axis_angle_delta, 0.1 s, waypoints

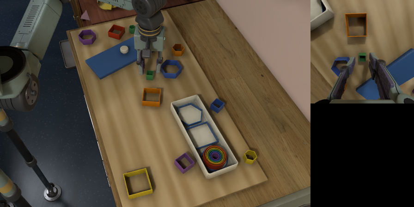R 630 2 975, 0 0 -100, -90 44 0, 38. Base. Camera 402 -672 1727, 21 56 -80, 94 -34 1

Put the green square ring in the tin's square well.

position: 0.0 0.1 -1.8; gripper: 3.2
base: 0.0 0.0 0.0
